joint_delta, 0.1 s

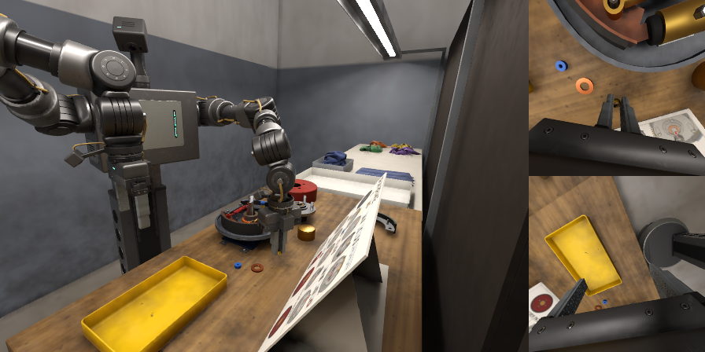R joints 118 29 -115 116 -69 18 85, 478 -206 190, 0 0 -100, -100 0 0, 110. L joints 93 -1 -118 50 -69 20 127, 642 98 43, -1 0 -100, 29 96 0, 13. Torso joints 752. Base. Camera 1037 -368 425, -67 69 -27, 71 70 2

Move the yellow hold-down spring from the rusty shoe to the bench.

R500500500500500500499500 L473493492478517489492487 B500500500
